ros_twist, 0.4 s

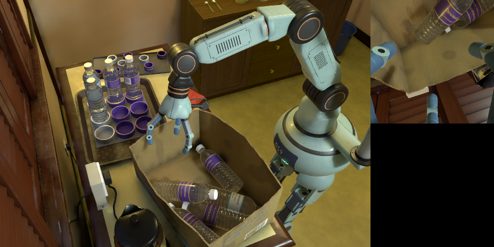R 597 19 237, 26 23 -94, 60 72 34, 106, tips 0 -61 146, 53 31 146, -53 31 147. Base. Camera 835 645 1021, -28 -62 -73, -91 41 0

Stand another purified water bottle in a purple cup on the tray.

twist: {linear: {x: -0.042, y: 0.191, z: -0.110}, angular: {x: 0.38, y: 0.58, z: -0.10}}
gripper: {position: 0.106}
thumb: {thumb_x: 0.000, thumb_y: 0.000, thumb_z: 0.000}
index: {index_x: 0.000, index_y: 0.000, index_z: 0.000}
middle: {middle_x: 0.000, middle_y: 0.000, middle_z: 0.000}
cmd_vel: {linear: {x: 0.000, y: 0.000}, angular: {z: 0.000}}
